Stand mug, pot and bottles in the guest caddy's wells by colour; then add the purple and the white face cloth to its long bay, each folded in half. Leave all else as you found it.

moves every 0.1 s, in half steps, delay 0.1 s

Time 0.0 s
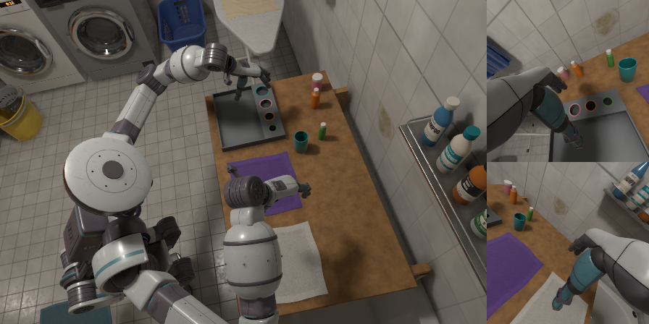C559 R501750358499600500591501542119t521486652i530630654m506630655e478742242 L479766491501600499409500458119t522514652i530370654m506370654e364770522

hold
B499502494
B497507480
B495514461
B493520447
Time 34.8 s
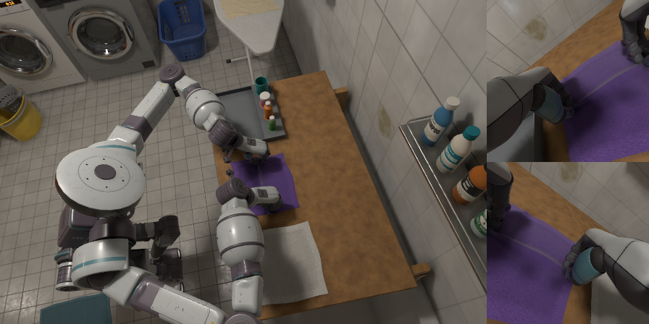C559 R487811380500600500599500515000t523552651i529570654m506569652e472749261 L479811430500600500401500485000t523451652i529430655m506432653e389773523

R500486500i500486495m500497499 L500482500
R500472500t501516494 L500470500
R499460502 L501460498i500517493
R499458502i499486494 L501460498
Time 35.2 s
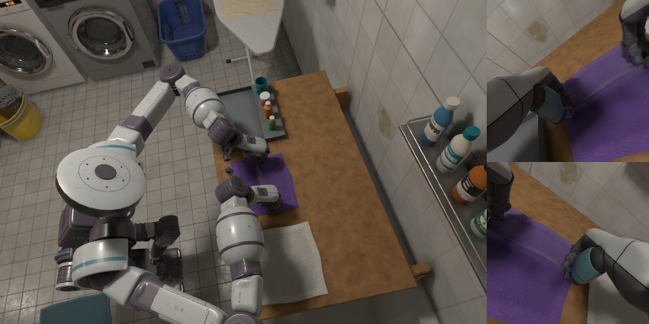C559 R487807380500600500599500515000t523552651i530570654m506568652e472748261 L479806430500600500401500485000t523451652i529430655m506432653e390772523

R499464502i499485494m500497499 L501464498
R500474500t501516494e497480501 L501474498e505484499
L498488499i499516494
R500498500
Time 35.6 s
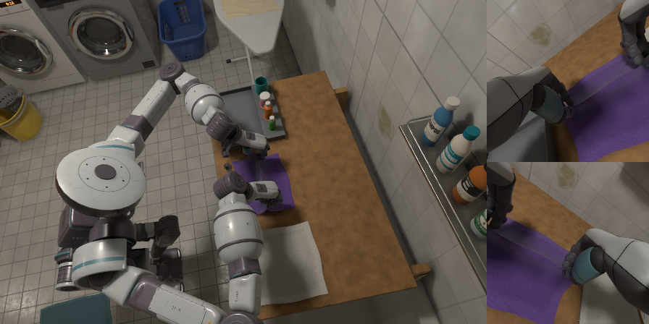C559 R487800381500600500599500515000t523552651i530570654m506568652e471743261 L479800430499600500401499485000t523451652i530431655m506432653e391769522

Rm501497499 L500500500
Rt501517493 Lt501481493m500504499
R500500500
Li499516494
R500496500 L500496500m501504498
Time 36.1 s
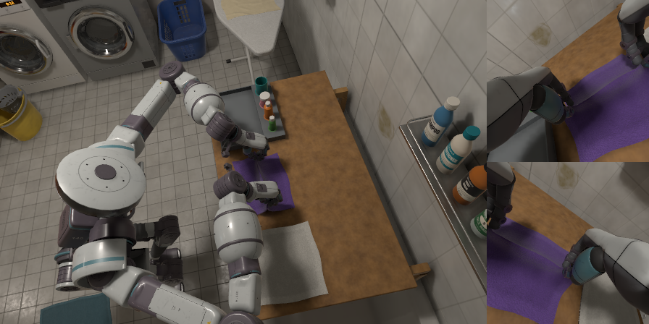C559 R487800381500600500599500515000t523552651i530570654m506567653e471743261 L479799430499600500401499485000t522452652i530431655m506433653e391768522

R500478500 L500478500t502480493i499517494
R500454500 L501456498m501505498
R500426500 L501430498i498517493m500505498
R498410503e491450504 L501412503t501479492e513460494
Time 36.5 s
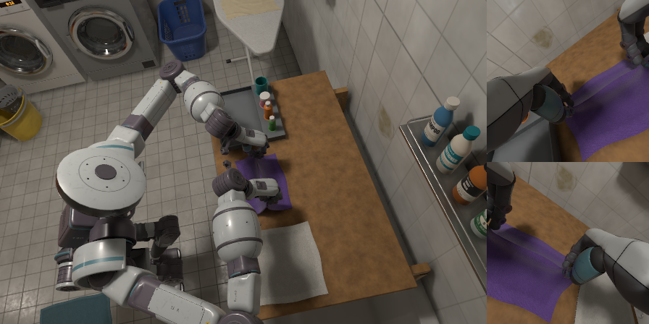C559 R487793381500600500599500515000t523552651i530570654m506567653e471741261 L479793430499600500401499485000t523452652i531432655m506433653e392767522

R498404515e493444517 L500404516i499518493m500505498e504456498
R495408532e499446537 L497408533i500518493e488460505
R494430561501500498500e511456564 L494432561501500498500
R493456586500500496500e518460587 L492456584500498496500
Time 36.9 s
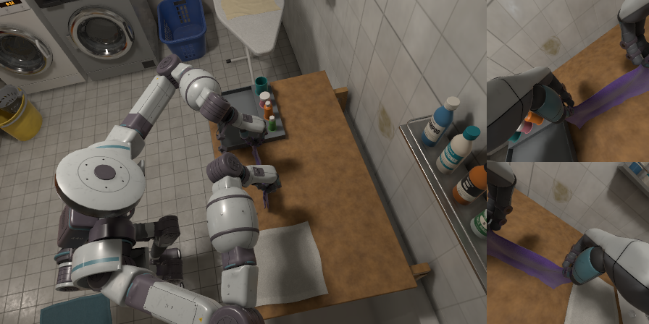C559 R486774385500600500599500515000t523552651i530570654m506567653e470730265 L479774434500600500401500485000t522452652i531432655m506434653e393758521

R491482602 L490480599
R491494606500498496500 L489496605499498497500
R492500604 L489502605
R493500603500498496500 L490502603502498497500
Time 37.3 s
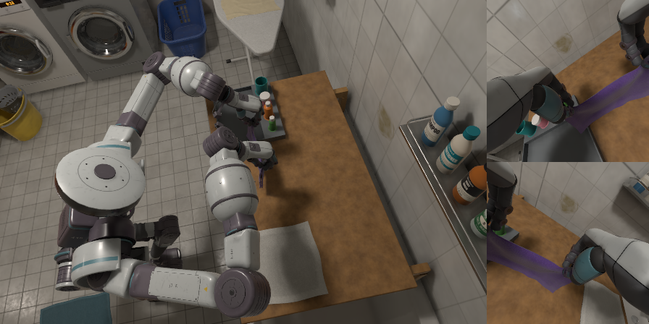C559 R484770407502600500599498516000t523552651i530570654m506567653e474724285 L477770456502600500401502484000t522452652i531432655m506434653e376758527

R492500604 L490500603
R489500605502498497500e500488602 L489500605500498496500
R490500603503498495500 L489500605500498496500e417498511
R492500604 L487502604500500496500
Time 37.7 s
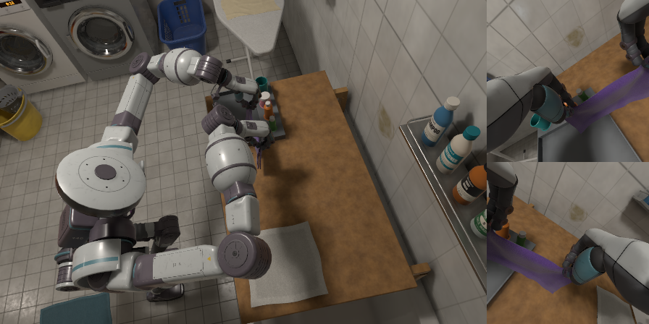C559 R483770429504600500598496517000t523552651i530570654m506567653e475721308 L475770478504600501402504483000t522452652i531432655m506434653e359761531

R492500604503500495500 L488500602500500496500
R490506603501498494500 L488504602502498497500
R491508597 L490508599502498497500
R493510591502498497500 L490512592
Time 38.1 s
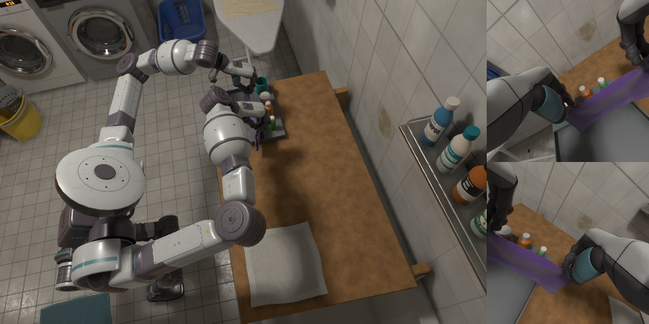C559 R481770451507600500598493518000t523552651i530570654m506567653e473720330 L473770500507600501402507482000t522452652i531432655m506434653e344760532

R491514585503500495500 L489514584500500496500
R491516578 L490514576
R492514560 L491512562
R497510540 L495510544501498498500
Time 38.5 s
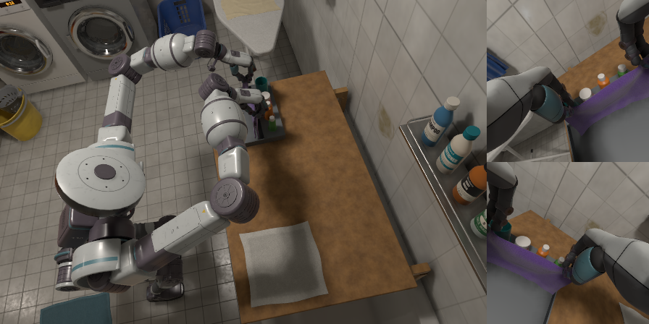C559 R478773469509600501598491518000t523552651i530570654m506567653e468722348 L471774517509600501402509482000t522452652i531432655m506434653e334760532

R499504518 L499506518
R500500504
R500498500501500498500 L501498498
hold
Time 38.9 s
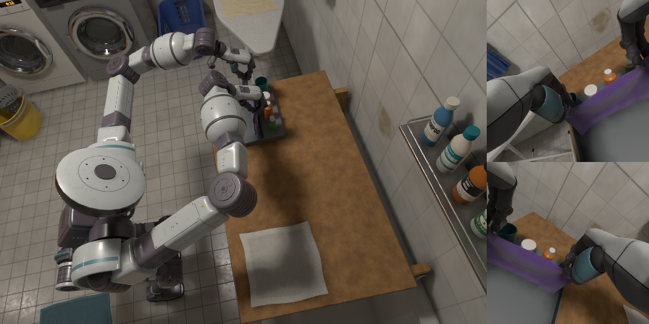C559 R478774473509600501598491518000t523552651i530570654m506567653e466723353 L471775521509600502402509481000t522452652i531432655m506434653e332760532

hold
hold
R503520499502498497500 L504518500502502497500
R504538500502498492500 L504538500502502492500
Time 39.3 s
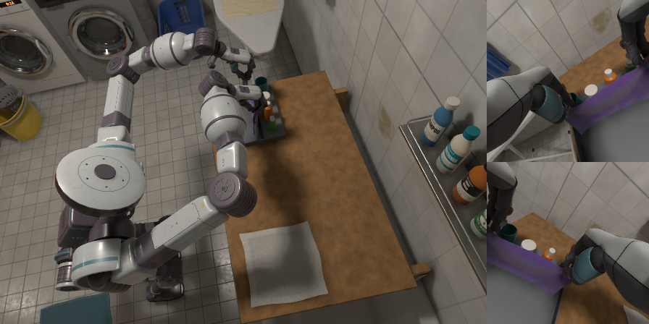C559 R478774473510599502598490518000t523552651i530570654m506567653e466722353 L471775521510600502402510481000t522452652i531432655m506434653e332760532

R492548498502500489500 L491548499502500489500
R473544495501500487500e508530507 L472544497503500488500
R447538492502500485500e509540512 L447536492503500483500
R433534488503500483500e501528517 L434532486503500483500e393488476
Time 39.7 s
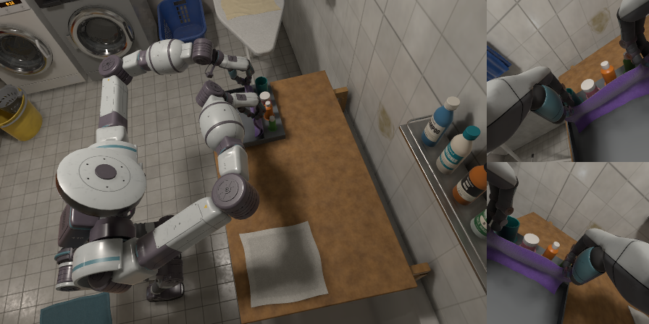C559 R475784472518598503597481518000t523552651i530570654m506567653e468726353 L468784521518598504403518482000t522452652i531432655m506434653e323759530

R431536487502500485500 L431536487502500485500
R437548488503500488500 L437546488501500487500
R444552492502500489500 L443554490502500489500t502479492
R447554492501500491500 L448554490502500489500
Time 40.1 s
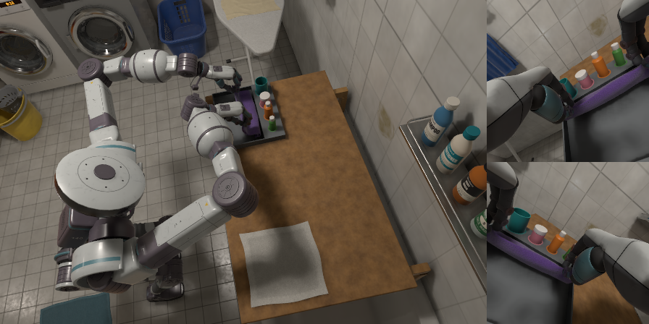C559 R462792470529596506594470517000t523552651i530570654m506567653e468731357 L454793518528596506406529482000t522451652i531432655m506434653e302756525

R447554492501500491500e498550531 L447554492502500489500e431492468
R448554490500500488500e499564532 L448552490502500489500m500505497e438498468
R456548492501500491500 L458544492501500491500e449500472
R468534495501502494500 L468534495500502493500e464500479
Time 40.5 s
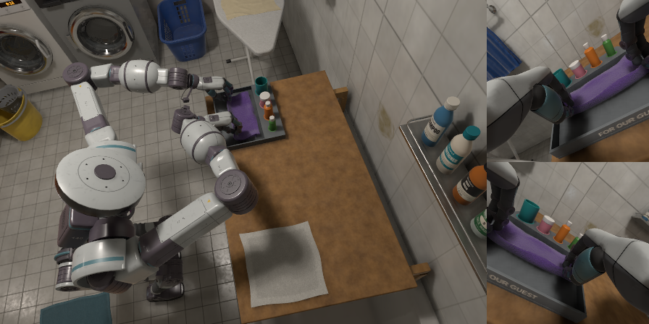C559 R451804468536593507591463517000t523552651i530570654m506568653e467740363 L444804516536593508409537483000t522451652i531432655m506434653e287754518

R483518497 L482518499
R494506499498500499500 L493506500
R500502500
hold
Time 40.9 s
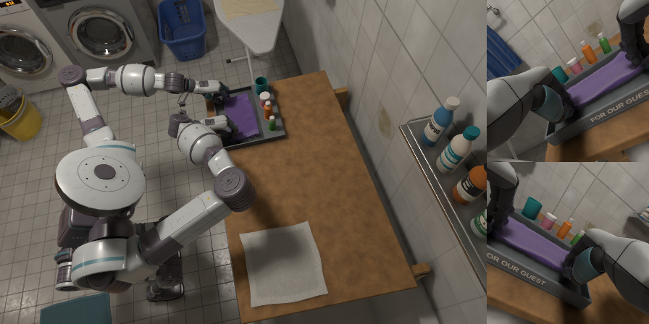C559 R448807467538592507590461517000t523552651i530570654m506568653e466742366 L441807516538592507409539484000t522451652i531432655m506434653e282754515

Rt501516494
R500498500t500505497i500494497m500504500 L500498500t501490496i499507496m500497500
R500496500t499485501i500511500m499517501 L500496500t500511500i499488499m500483501
R500492500t499471502i500522501m500524502 L500494500t499525501i499480500m500481501
R500488500t499470502i500524501m500521501 L502488501t500529502i499477500m500478501
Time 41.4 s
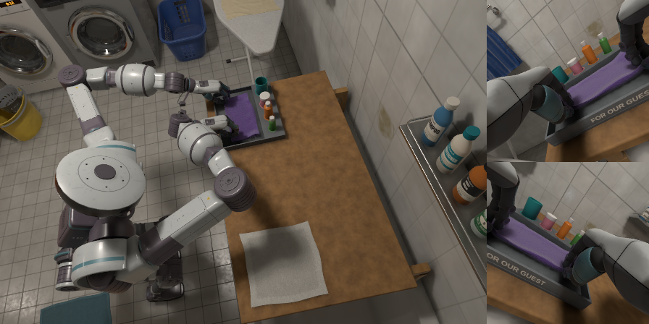C559 R448806467538592507591461517001t522550651i530571653m506573653e466742366 L441807516538592507409539484002t522451651i530430654m506428654e282754515

R504472500499500506500t499482501i500515500 L506472501499498506500t500519501i500483500
R512454500497500512500t500493500i500505500m500504500 L512454500497498512500m500492500
R520438493498500520500 L518438492498500520500i500497500e541492522
R527434481496500523500e516462449 L526434480496502523500t499500500e561506531
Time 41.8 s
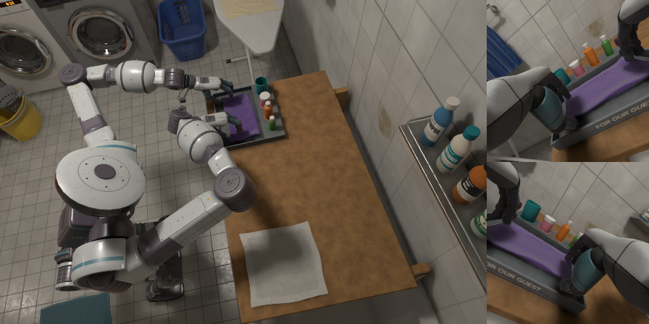C559 R449801467534594506592465517052t521522653i530594655m506594654e466739364 L442801516534594507408535482052t522479653i530406655m506407655e284752516

R536450454497500521500 L536450451497500521500t500499500
R544470426497500517500e531466404 L544470426497500517500
R549488406498500515500 L549490406498500515500
R550494400498502515500 L550496400498500515500
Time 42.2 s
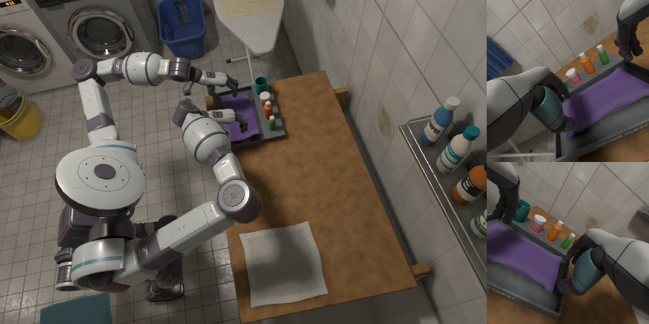C559 R455791458520598503596480518053t521521653i530594655m506594654e471733349 L448791507520598504404520482052t521478653i530405655m506406654e299754523

R550502397498502515500 L550502397498500515500
R550500400496500514500 L551500398496500514500
R547500398496500514500 L550500397496500514500
R545500397496500514500 L545502397498500515500
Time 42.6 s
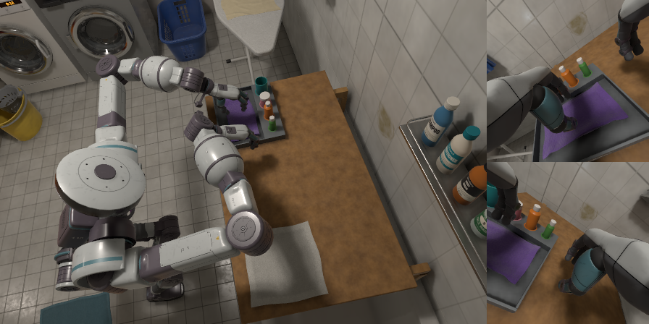C559 R466790436510599502598490518053t521521653i530594655m506594654e478734324 L458790485510600502402510482052t521478653i530405655m506406654e325759531

R543502393496500514500 L542504394499500513500e641528505
R540504393498500511500 L540504393499500509500e636518495
R535504393499502506500 L536502391500502504500e629514486
R531504393 L534506392e627518478
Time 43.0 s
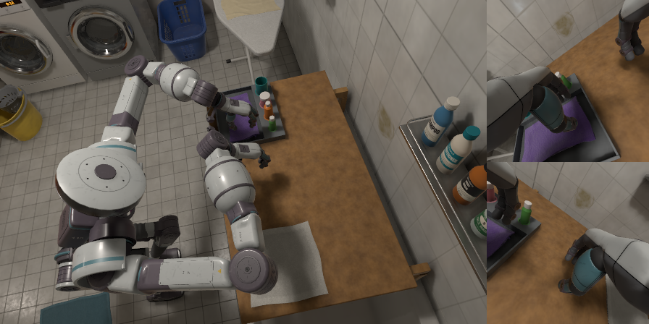C559 R474791414501600501598499519053t521521653i530594655m506594654e480738297 L467791463501600500402501481052t521478653i530405655m506406654e355765532

R527504393 L531506393e624514471
R528506391 L529508392e620510466
R526506390 L526508390
R524508389499502502500 L526508390500502500500
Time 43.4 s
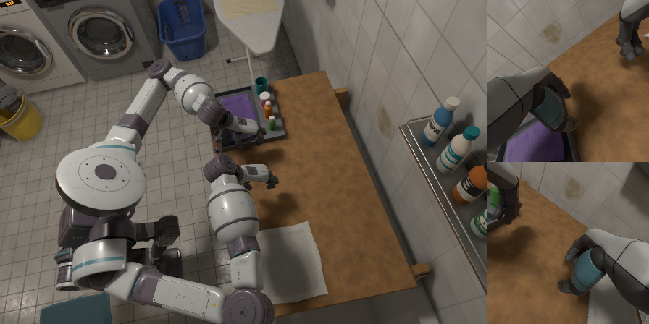C559 R481792391500600500598500518053t521521653i530594655m506594654e475741272 L473792439500600500402500482052t521478653i530405655m506406654e381768526

R523508390 L526508390e617508444
R525508391e448536388 L526508390e614502437
R525508391 L525508391e611504431
R524510389500502500500 L528508391500502500500e605504425
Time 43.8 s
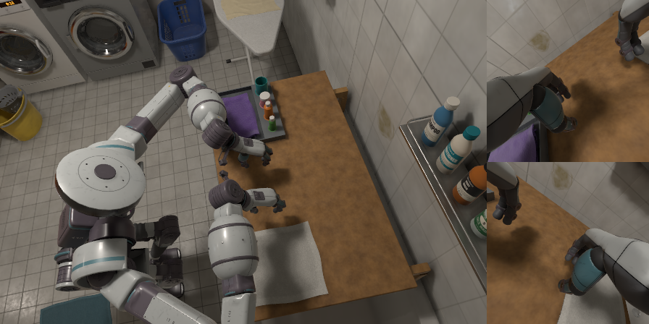C559 R486793367500600500599500517053t521521653i530594655m506594654e465746247 L478794416500600500401500483052t521478653i530405655m506406654e406770514

R524506389 L528506391e599500419
R523506390 L525508391e593500413
R523508390 L523508390500502500500e585480416
R524508389500502500500 L526508390e577462418
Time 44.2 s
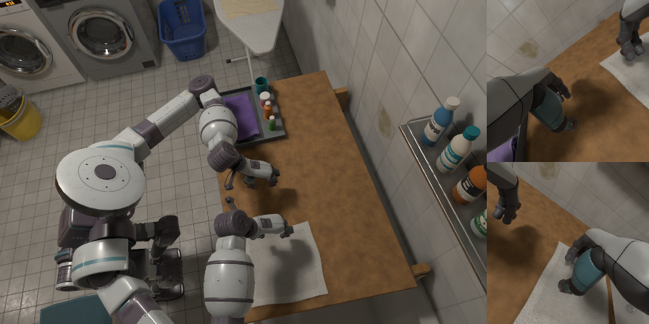C559 R491795344500600500599500516053t521521653i530594655m506594654e448752225 L484795392500600500401500484052t521478653i530405655m506406654e428770497

R524508389 L526506390e572470415
R525508391 L524508393e567490407
R522514399 L523514402e556502413
R521520410 L524520412498502499500e545506420
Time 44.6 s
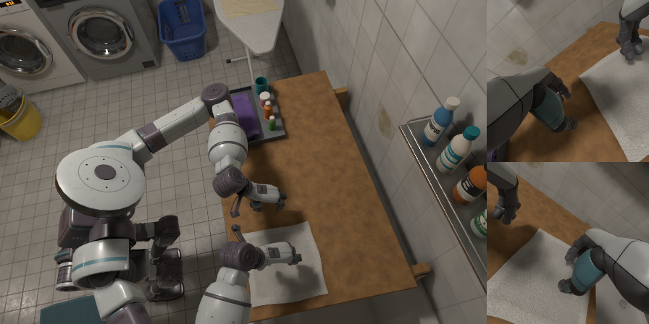C559 R496797320500600500599500515053t521521653i530594655m506594654e429756208 L489797369499600501401499484052t521478653i530405655m506406654e444765477

R519528425500502500500 L521528426e534512434
R517534440 L517534440
R513534454 L513534454
R511528465 L510530467
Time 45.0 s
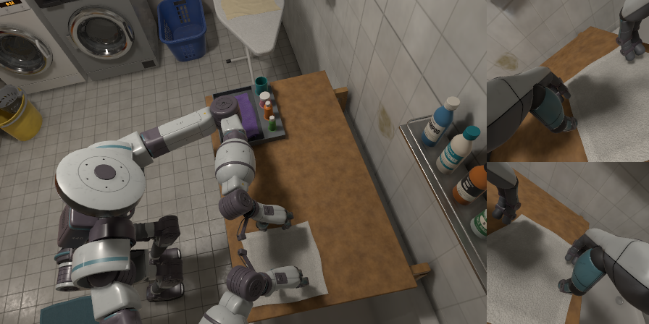C559 R500803302500600500599500515053t521521653i530594655m506594654e413760199 L494804351499600500401499485052t521478653i530405655m506406654e453768460

R507516481 L506516482
R501506494 L501504494
hold
L499500502
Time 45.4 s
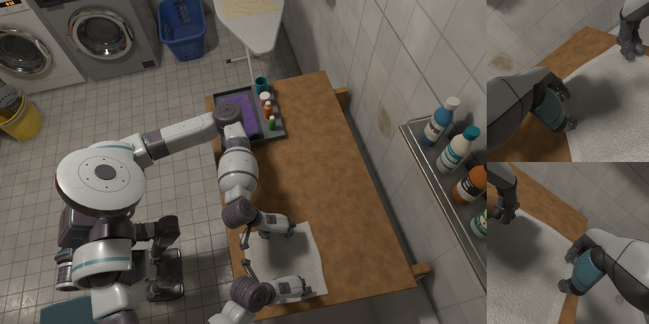C559 R502806299500600500599500515053t521521653i530594655m506594654e411761198 L495807348499600500401500485052t521478653i530405655m506406654e454769458

R501502503 L499502502
R502510504 L498508503
R503518507 L494514506
R503520507 L494516506
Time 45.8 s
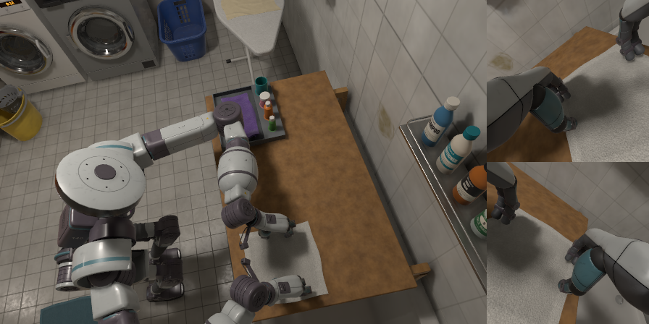C559 R502807299500600500599500515053t521521653i530594655m506594654e412761199 L495807348500600500401500485052t521478653i530405655m506406654e454770459

R502518504 L495514504
R502516501 L499514502
R500512500 L500514500e500500500
R500508500
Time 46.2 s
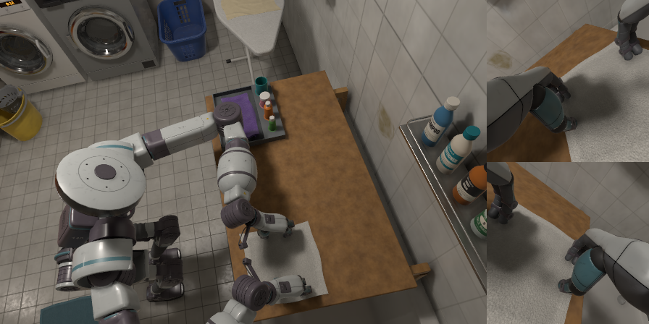C559 R502811300500600500599500515053t521521653i530594655m506594654e412762199 L494810349500600500401500485052t521478653i530405655m506406654e453772460

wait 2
R501506498t500502500i500497499m500499500 L502506501t500498500i500502500m500501500
Rt500505500i500494500m500495500 L501504503t500495500i500505500m500505500
Rt500509500i500491500m500492500 Lt500491500i500508500m500508500
R499506497t500512500i500488500m500489500 Lt500488500i500511500m500511500
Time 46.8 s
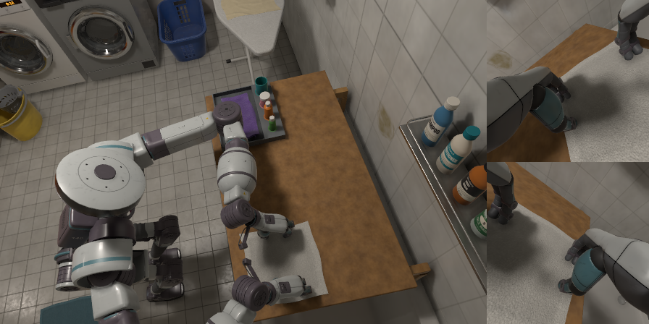C559 R502811300500600500599500515050t521522653i530592655m506592654e412762199 L494811349500600500401500485048t522476653i530407655m506408654e453771460

Rt500499500i500487500m500488500 Lt500488500i500513500m500512500
Rt500497500i500486500m500488500 Lt500488500i500514500m500512500
Rt500508499i500494498m500498499 L500506500t500494498i500506498m500502499
Rt501525495i500486495m500496497 Lt502479494i499517495m501507497
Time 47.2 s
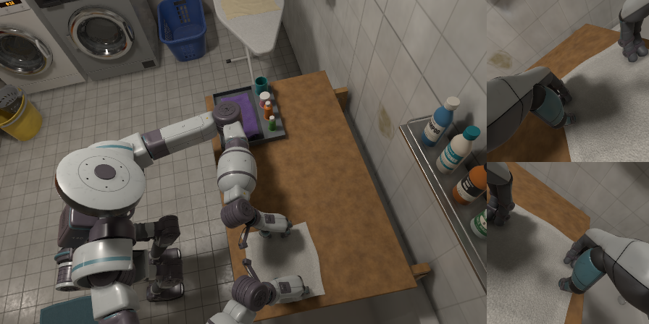C559 R503811300500600500599499515037t522524653i530583656m506581655e412762199 L494811349500600500401500485027t521466654i530416656m505420655e453771460

Rt503539489i499479491m500492495 Lt503466487i499525491m501511495
R501506498t504538487i499479492m500490496 Lt504465486i499524492m501513496
Rt503523491i500486495m500492498 Lt503477490i500516494
Ri500485495m500494499
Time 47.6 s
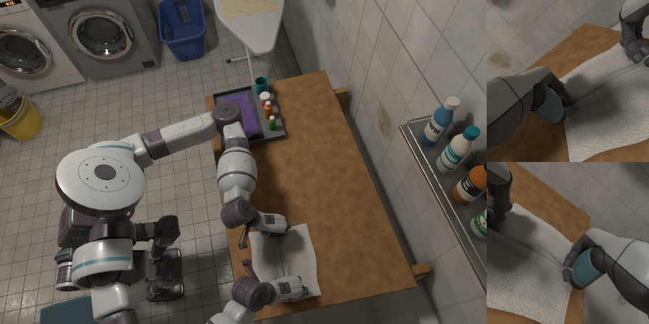C559 R502812300500600500599500515003t523548649i529570651m506572650e412762199 L494811349500600500401500485000t523450650i529429652m506429651e453771460

Rt502521492i500484494m500495499 Lt502478491i500516494
Rt502523491i499482494m500494499 Lt501482493i500514495m500505499
Rt502522492 Lt501486495i500512496m500504499
Rt502519493i499484494 Lt500490497i500510498m500503500
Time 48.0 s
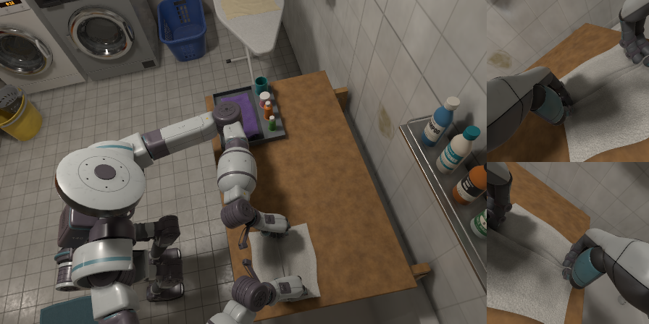C559 R502811300500600500599500515000t523549650i530570653m506569651e412762199 L494811349500600500401500485000t523449650i530429653m506430652e453771460

Rt501515495i499486496m500496500 Lt499494498i499507498m500501500
Rt500509497i500490497m500498500 Lt499497499i499505499m500501500
Ri500490497 Lt499496499
R501506498t501515495i500487496m501496499 L502502501t500488496i500509497m500504499
R500504500t501516495i499486495 L502500501t501484494i500512495m500505498
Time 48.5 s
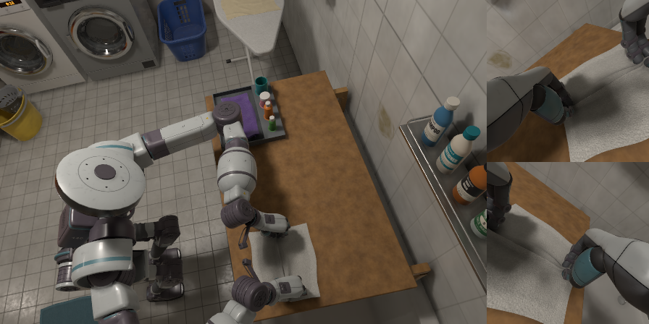C559 R502811300500600501599500515001t523547651i530569653m506568652e412762199 L494811349500600500401500485001t523451651i529430653m506429653e453771460

R500504500 Lt501484494
Rt501517494i499486495m500496499
Rt501518494
R500502500m500495498 L500500500t501484494
R500490500i499485494m500495498 L501488498
R500476500t501519493i499484494m500494498 L501472498m500505498
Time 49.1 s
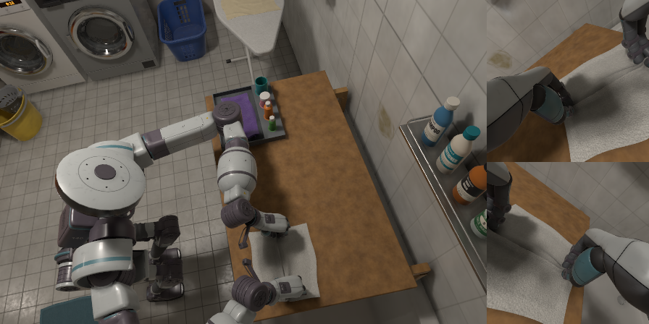C559 R502810300500600500599500515000t523547652i530568654m506567653e412762199 L494810349500600500401500485000t523450651i530430653m506430653e453771460

R499464502 L501462498
R499460502 L501458498t501484494e503472495
R499462502t502520493 L501462498e502462497
R500470500i500484494m501494498 L499470497e501462498
